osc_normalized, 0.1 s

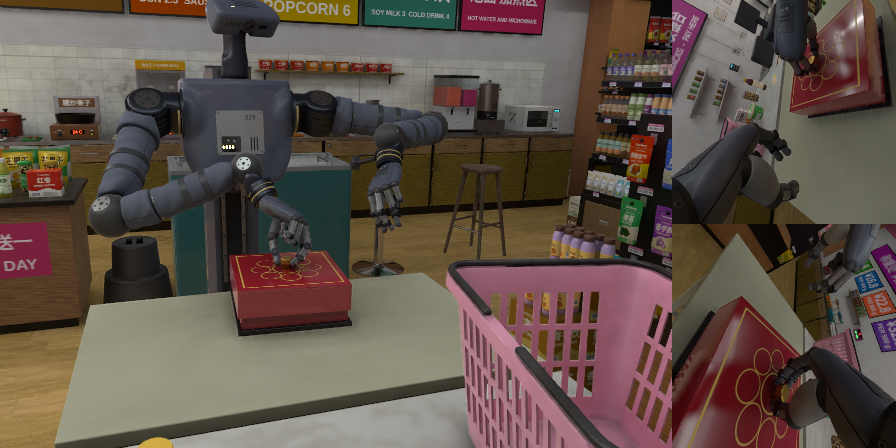R 489 36 111, 43 -19 -88, 42 91 1, 18, tips 15 28 124, 24 59 125, 6 62 125, -11 43 56, -22 42 51. L 480 279 173, 35 25 -90, -64 77 -4, 36, tips 15 -21 125, 24 -72 125, 6 -72 125, -10 -40 66, -21 -39 59. Base. Camera 1569 -222 482, -92 31 -25, 32 95 2

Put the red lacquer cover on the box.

[0.001, 0.000, -0.031, 0.000, 0.000, 0.000, 0.94, 0.000, 0.000, 0.000, 0.000, 0.000, 0.000, 0.000, 0.000, 0.000, 0.000, 0.000, 0.000, 0.000, 0.000, 0.000, 0.000, 0.000, 0.000, 0.000, 0.000, 0.000, 0.25, 0.000, 0.000, 0.000, 0.000, 0.000, 0.000, 0.000, 0.000, 0.000, 0.000, 0.000, 0.000, 0.000, 0.000, 0.000, 0.000, 0.000, 0.000]
